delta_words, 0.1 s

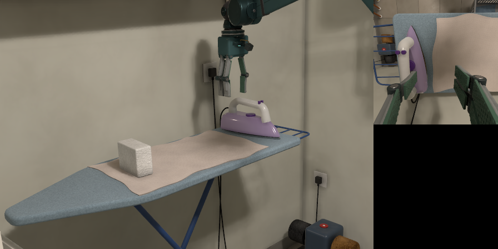R 171 336 1774, -1 100 -1, -78 -2 -62, 90. Camera 1417, -1 26 97, 100 5 0

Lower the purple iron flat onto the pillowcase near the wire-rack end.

R right 37 away 34 tipaway 1 ccw 1 tipright 1
